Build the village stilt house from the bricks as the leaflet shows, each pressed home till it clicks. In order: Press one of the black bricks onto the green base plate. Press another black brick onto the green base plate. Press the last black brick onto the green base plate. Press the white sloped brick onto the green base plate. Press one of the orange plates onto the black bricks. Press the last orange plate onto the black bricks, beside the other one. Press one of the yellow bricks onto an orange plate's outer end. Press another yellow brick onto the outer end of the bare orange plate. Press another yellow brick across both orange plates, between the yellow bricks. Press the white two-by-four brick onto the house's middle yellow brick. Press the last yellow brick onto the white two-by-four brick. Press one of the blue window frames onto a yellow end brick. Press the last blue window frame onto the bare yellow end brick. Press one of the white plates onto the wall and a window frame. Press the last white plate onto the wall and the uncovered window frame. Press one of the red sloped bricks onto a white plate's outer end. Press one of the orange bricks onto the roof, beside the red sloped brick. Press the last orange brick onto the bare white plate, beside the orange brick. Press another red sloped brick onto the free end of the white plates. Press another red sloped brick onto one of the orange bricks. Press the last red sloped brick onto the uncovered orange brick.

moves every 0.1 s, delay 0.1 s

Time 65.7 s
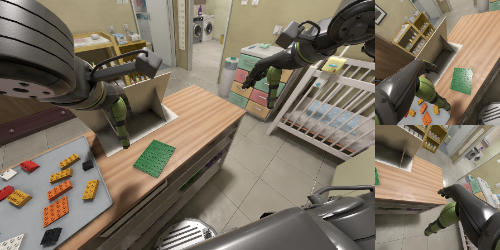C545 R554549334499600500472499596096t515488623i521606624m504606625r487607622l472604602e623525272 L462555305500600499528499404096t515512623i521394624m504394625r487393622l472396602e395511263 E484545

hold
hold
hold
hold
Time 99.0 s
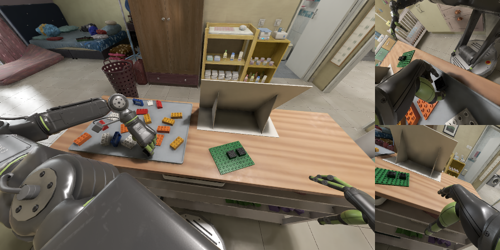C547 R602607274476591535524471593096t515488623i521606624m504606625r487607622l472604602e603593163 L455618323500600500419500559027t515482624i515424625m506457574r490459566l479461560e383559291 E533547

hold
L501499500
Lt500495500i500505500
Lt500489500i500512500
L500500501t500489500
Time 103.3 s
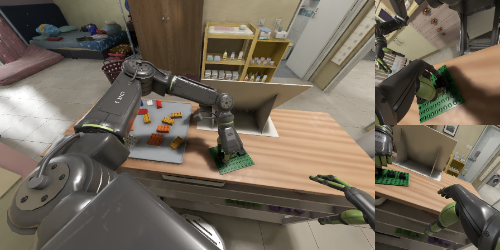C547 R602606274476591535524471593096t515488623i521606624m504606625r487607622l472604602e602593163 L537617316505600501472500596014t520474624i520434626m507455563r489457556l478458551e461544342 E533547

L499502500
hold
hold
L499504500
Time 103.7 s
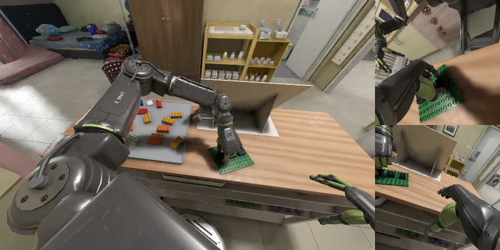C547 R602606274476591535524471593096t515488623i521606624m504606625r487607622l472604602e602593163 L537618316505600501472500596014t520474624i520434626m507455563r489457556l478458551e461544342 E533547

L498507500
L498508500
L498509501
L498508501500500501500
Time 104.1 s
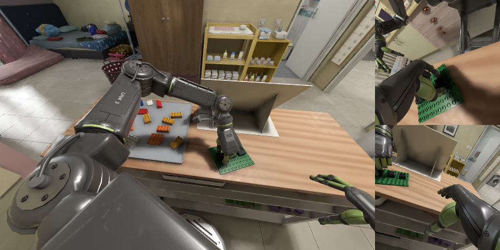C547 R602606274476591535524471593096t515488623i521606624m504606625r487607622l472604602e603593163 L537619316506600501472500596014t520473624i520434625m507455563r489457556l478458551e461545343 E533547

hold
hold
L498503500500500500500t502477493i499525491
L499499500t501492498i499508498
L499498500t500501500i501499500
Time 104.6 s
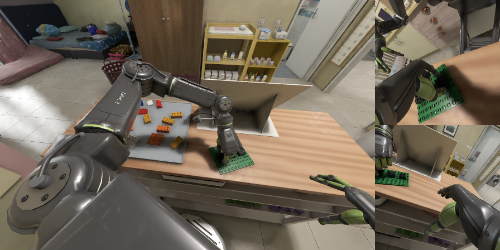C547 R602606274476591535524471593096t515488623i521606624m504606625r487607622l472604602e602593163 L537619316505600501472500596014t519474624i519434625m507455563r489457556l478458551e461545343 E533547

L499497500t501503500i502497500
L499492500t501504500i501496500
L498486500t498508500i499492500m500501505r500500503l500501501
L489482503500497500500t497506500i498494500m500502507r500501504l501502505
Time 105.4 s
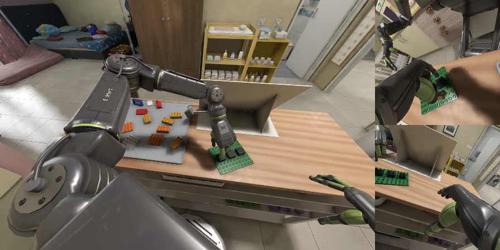C547 R602607274476591535524471593096t515488623i521606624m504606625r487607622l472604602e602593163 L525610321505600502460500592026t516482624i516425626m507457572r490459563l478460556e441541340 E533547

L442493529498471502500r500500502l501500502e428502477
L447495530498468502500e433506472
L453496529499467502500r500500501l501500502e442507469
L458497528499466502500r500501501
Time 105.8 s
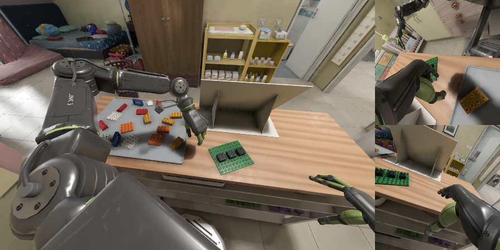C547 R602607274476591535524471593096t515488623i521606624m504606625r487607622l472604602e603593163 L502608333502600501425501566027t516482624i515425626m507456574r490459565l478461558e413542329 E533547

L463497527498466501500
L467498527498466501500r500501501
L470499525498467501500
L472498525498466500500
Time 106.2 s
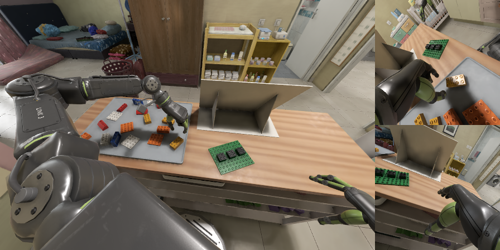C547 R602606274476591535524471593096t515488623i521606624m504606625r487607622l472604602e603593163 L486607345500600499402500520027t516482624i515425626m507456574r490460566l479460559e398549316 E533547

L473498524498466500500
L475499524498466500500
L477500523498466500500
L479499523499466500500
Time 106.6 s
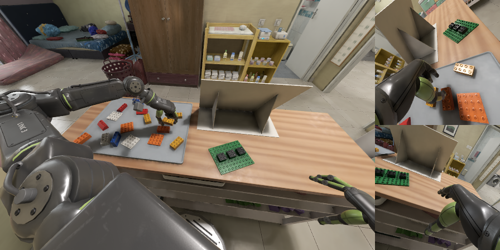C547 R602606274476591535524471593096t515488623i521606624m504606625r487607622l472604602e603593163 L475606356502600496405500469027t516482624i515425626m507456574r490460566l479460559e390554306 E533547

L480499522499466500500
L481499522498466499500e495507490
L482499522498466498500
L483499522499466498500
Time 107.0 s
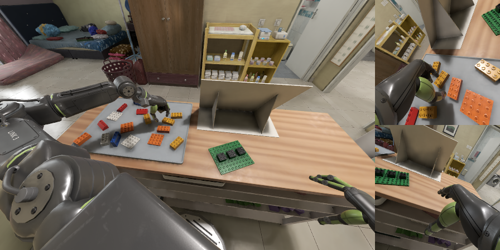C547 R602606274476591535524471593096t515488623i521606624m504606625r487607622l472604602e603593163 L466606365505600495433500426027t516482624i515425626m507456574r490460566l479460559e388556302 E533547

L483500521499466499500
L484500521499465499500
L485499521500465498500
L486500520500466498500
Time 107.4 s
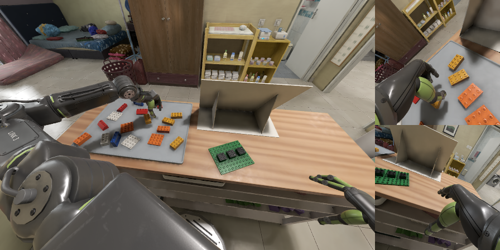C547 R602606274476591535524471593096t515488623i521606624m504606625r487607622l472604602e603593163 L458607375509600497478499402027t516482624i515425626m507456574r490460566l479460559e389555304 E533547

L486500520500466498500
L487500520500466498500
L488500520501465498500
L489500520501466498500
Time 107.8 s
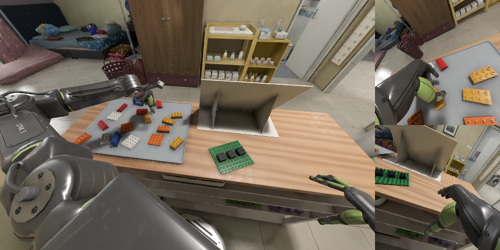C547 R602606274476591535524471593096t515488623i521606624m504606625r487607622l472604602e603593163 L452607384512599503529499404027t516482624i515425626m507456574r490460566l479460559e394551312 E533547

L489500519501466498500e521487523
L489500519501465499500e525484525
L490500519501466499500
L490501519502466499500
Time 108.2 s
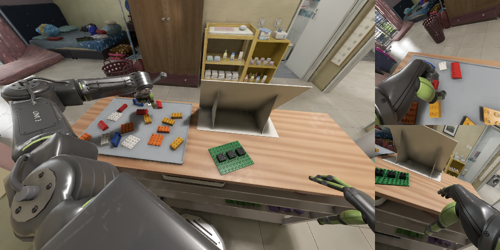C547 R602607274476591534524471593096t515488623i521606624m504606625r487607622l472604602e603593163 L447608393511599511573500431027t516482624i515425626m507456574r490460566l479460559e404545322 E533547

L491501518502466499500
L491501518502466499500
L492501518502466499500
L492502518502467500500e538498521
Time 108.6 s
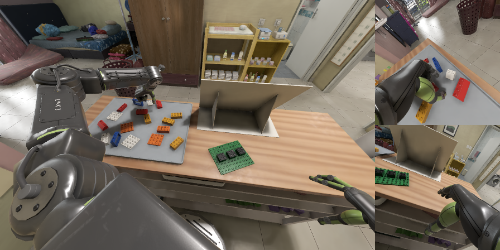C547 R602606274476591534524471593096t515488623i521606624m504606625r487607622l472604602e603593163 L442608401504598518597500476027t516482624i515425626m507456574r490460566l479460559e418543332 E533547

L493502517501469500500e539500518
L494501514501473500500
L495502511501478500500
L496502508501485500500
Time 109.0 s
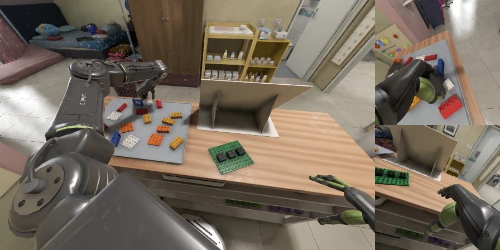C547 R602606274476591534524471593096t515488623i521606624m504606625r487607622l472604602e602593162 L439609408497598520599500516027t516482624i515425626m507456574r490460566l479460559e430544337 E533547

L497502505501490501500
L498501502501495501500
L499500500501498500500
hold
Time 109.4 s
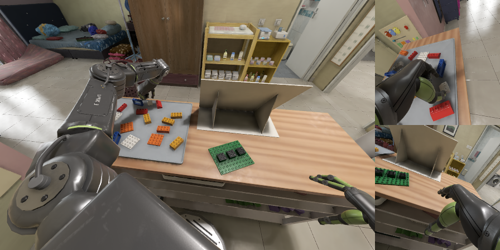C547 R602606274476591534524471593096t515488623i521606624m504606625r487607622l472604602e602593162 L438611410493598520595500533027t516482624i515425626m507456574r490460566l479460559e438547340 E533547

L499498499
hold
hold
L500498499
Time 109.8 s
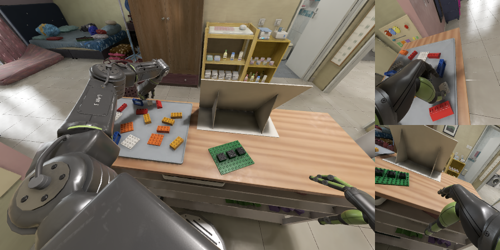C547 R602606274476591534524471593096t515488623i521606624m504606625r487607622l472604602e603593162 L438611410493598521594500533027t516482624i515425626m507456574r490460566l479460559e438547340 E533547

hold
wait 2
L504502501500501500500t499497500i500504500
L507506502t500490499i501511498m500500498r500499498l500500499
L505512501t500496499i500505499m499500500r500499500l500501500
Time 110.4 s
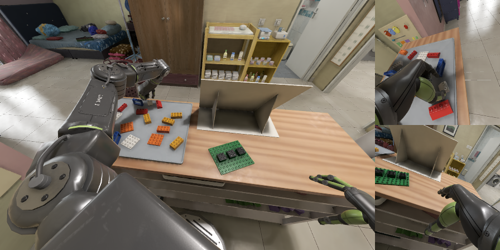C547 R602606274476591534524471593096t515488623i521606624m504606625r487607622l472604602e603593163 L439612411493598521595500532021t515479624i516429625m507456574r490460566l479460559e440548340 E533547

L501516500t499500500i500498500m500500501
L500513500t499503501i499495501m500500501r500500501
L500508499
hold
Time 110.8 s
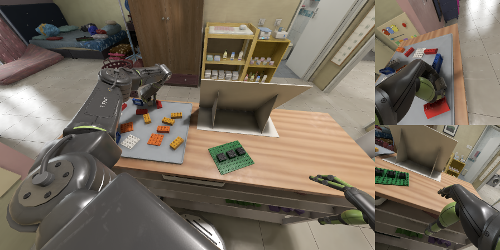C547 R602606274476591534524471593096t515488623i521606624m504606625r487607622l472604602e603593162 L440618411493598520595500532022t515479625i515428625m506456574r490459566l478461559e441551341 E533547

hold
hold
L499500499500501500500t500493500i500511500
L500501500500502500500
L500501500t500493500i500506500
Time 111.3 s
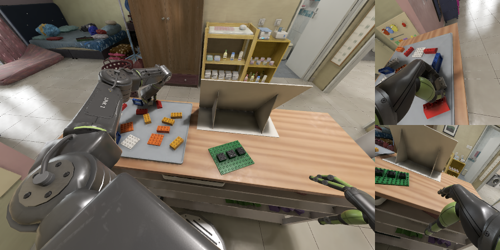C547 R602606274476591534524471593096t515488623i521606624m504606625r487607622l472604602e602593163 L440618411493598520595500531017t515476625i515432626m506456574r490459566l478461559e441551341 E533547

Lt501492498i501507498
Lt502481495i503518494m500500497r500500497l501499498
L500499499t503472490i505528489
L500495499t503470489i505530488m500500497r500500497l501499497
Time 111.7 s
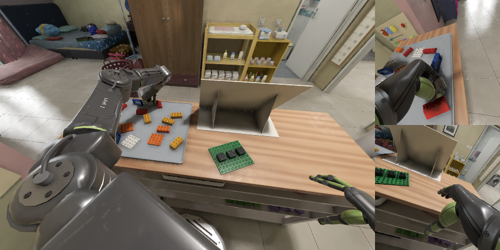C547 R602606274476591534524471593096t515488623i521606624m504606625r487607622l472604602e602593163 L440618411493598520595500530014t515474625i516433626m506456572r490459564l479461558e441551341 E533547

L499490499t503469488i505531487m500500497r500500497
L500483496500503500500m500500497l500500498
L502478493500507500500t505470489m500500497r500500497l500500498e482484495
L504481486500515500500t506470489m500500497l500500498e469482490
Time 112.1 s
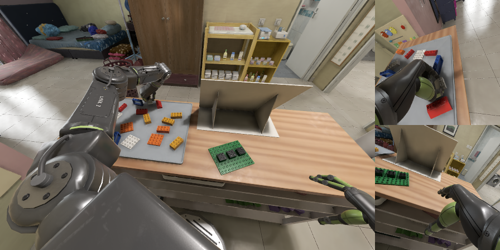C547 R602606274476591534524471593096t515488623i521606624m504606625r487607622l472604602e602593162 L440612410494598521597500526013t514473624i515433626m506456568r490459561l479460555e436547339 E533547

L506487479500522500500i505530488m500500497r500499497l500499498e459483484
L507491473500528500500t504471489i505529488m500500497l500499498
L510493470500532500500t503472490i503528489m500500497r500499497l500499498
L512495469500533500500t505471490i499530487m500499498r500499498l500499498
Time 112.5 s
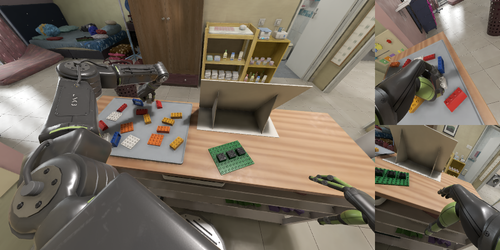C547 R602607274476591534524471593096t515488623i521606624m504606625r487607622l472604602e602593163 L444609400503598521599500486013t513473624i520433626m507456564r490459558l478459552e418543332 E533547

L514495470500533500500t508471489i501531486m500499498
L515496471500533500500t505470489i505529488r500499499
L515496470500533500500t503471490i505528489
L516497470500532500500
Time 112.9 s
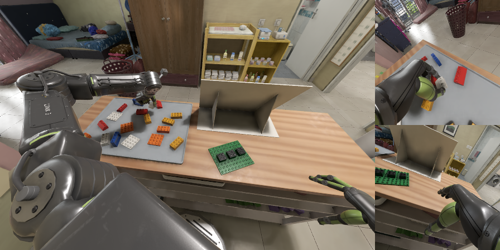C547 R602607274476591534524471593096t515488623i521606624m504606625r487607622l472604602e603593163 L450607387513598518580500440013t514473624i525435626m507455563r490458556l478458551e402546320 E533547

L517498471500532500500t506470488i496530486
L518498472499532500500t510471489i493531486
L520498472499533500500t512471489
L522499471500533500500i505529488
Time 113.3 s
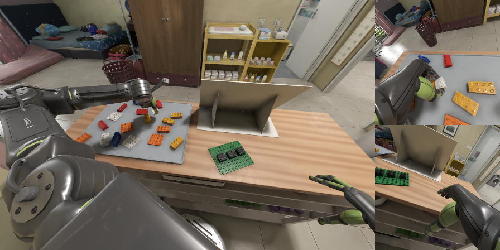C547 R602607274476591535524471593096t515488623i521606624m504606625r487607622l472604602e603593163 L459606374519598509542500409014t518474625i515434625m507455563r490457556l478458551e393552310 E533547

L524499471500533500500t503469489i505527489
L526499472500533500500t499471489e492511484
L528499472500532500500
L532500472500532499500t502469488i497530486
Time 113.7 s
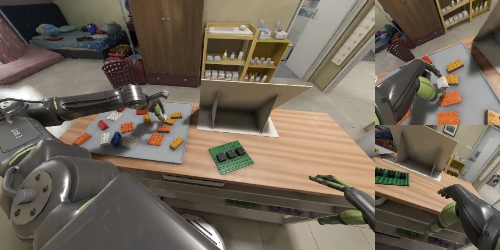C547 R602606274476591535524471593096t515488623i521606624m504606625r487607622l472604602e603593163 L470606362521598499495500400013t515473624i527435626m507455563r490457556l478458551e389556304 E533547

L534501472499533500500t508470488i494531485
L538501472499533500500
L543501472500533500500i505529488
L548502472500532500500
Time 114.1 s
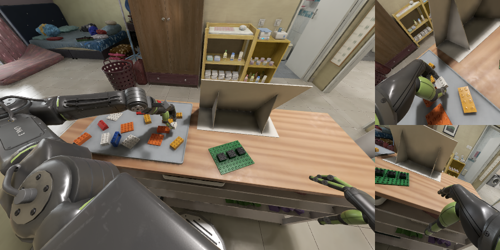C547 R602606274476591535524471593096t515488623i521606624m504606625r487607622l472604602e603593163 L486606349518598488447500415014t522474624i515434625m507455562r490457556l478458551e392552309 E533547

L553502473500532500500t499469489
L558503475500530500500e545476544
L561504478500526500500e555474545
L562505481500522500500t498470489e562479541
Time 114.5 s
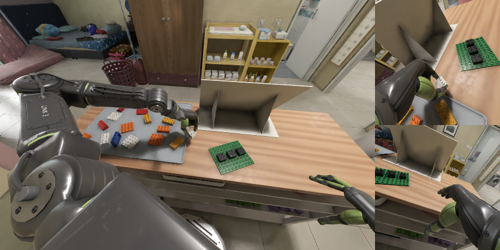C547 R602607274476591534524471593096t515488623i521606624m504606625r487607622l472604602e603593163 L511608337511598482416500446014t521474624i515434625m507455562r490457556l478458551e410543327 E533547

L561506483500519500500e563485534
L558506487500514499500e562491526
L552507490500511499500t498470489e557496519
L542508494500507500500
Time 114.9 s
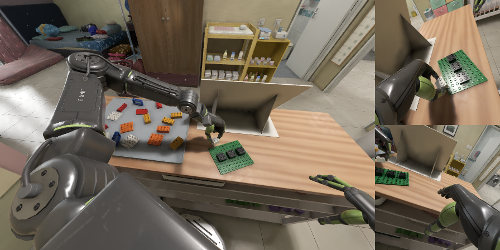C547 R602606274476591534524471593096t515488623i521606624m504606625r487607622l472604602e602593163 L535611331507598479405500468014t520474624i515434625m507455562r490457556l478458551e437538339 E533547

L531510497500504500500t497471489
L517510499
L505509500
L499505500
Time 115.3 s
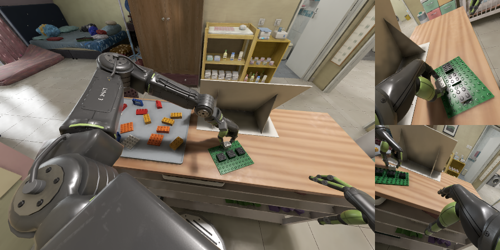C547 R602607274476591534524471593096t515488623i521606624m504606625r487607622l472604602e602593163 L544616330506598479404499471014t515474624i515434625m507455562r490457556l478458551e447540341 E533547

hold
hold
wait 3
L499500500
L498500501
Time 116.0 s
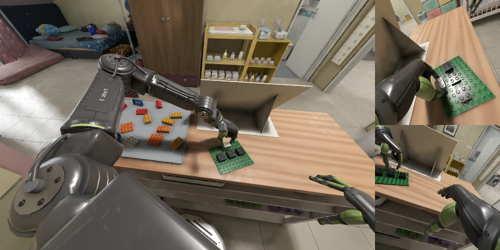C547 R602607274476591535524471593096t515488623i521606624m504606625r487607622l472604602e602593163 L544616330506598479404500471014t515474624i515434625m507455562r490457556l478458551e447541341 E533547

hold
L499499500
hold
hold
L500501500500499500500
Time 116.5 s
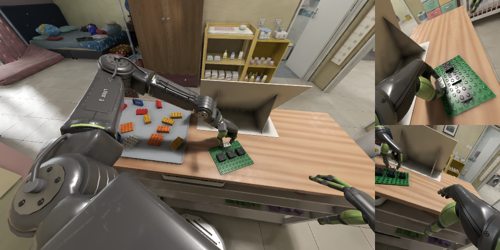C547 R602607274476591535524471593096t515488623i521606624m504606625r487607622l472604602e602593163 L544616330506598479404500471014t514474624i515434625m507455562r490457556l478458551e447541341 E533547

L500504500500498500500
L500505500
L499504499
L499502499
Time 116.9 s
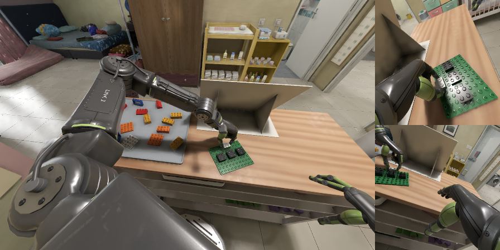C547 R602607274476591535524471593096t515488623i521606624m504606625r487607622l472604602e602593163 L544618331506598479405499469014t514474624i515434625m507455562r490457556l478458551e447542342 E533547

Lt503470489
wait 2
L499504499
L498507499
L497509499500500501500
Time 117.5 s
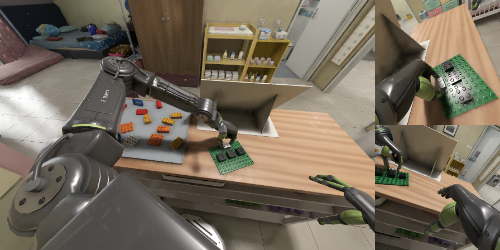C547 R602607274476591535524471593096t515488623i521606624m504606625r487607622l472604602e602593163 L544619331507598479405500469014t515474624i515434625m507455562r490457556l478458551e448543342 E533547

L497510499
L497510499
hold
hold
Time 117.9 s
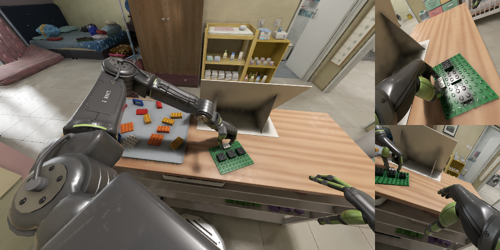C547 R602607274476591535524471593096t515488623i521606624m504606625r487607622l472604602e602593163 L544620331507598480405500469014t515474624i515434625m507455562r490457556l478458551e448543342 E533547

L498503499
L499499499499500500500
L500499499
hold
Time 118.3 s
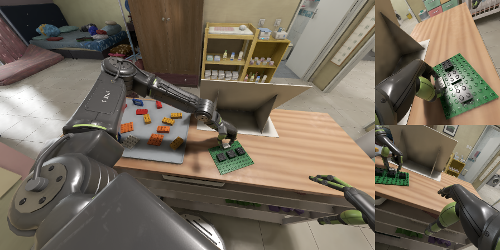C547 R602607274476591535524471593096t515488623i521606624m504606625r487607622l472604602e602593163 L544619330506598479405500469014t515474624i515434625m507455562r490457556l478458551e447543342 E533547

hold
L499499500t503473491i505526490
Lt503477494i503518495m500500501e500497500
L499499500t501495501i499500501m500501503r500500501
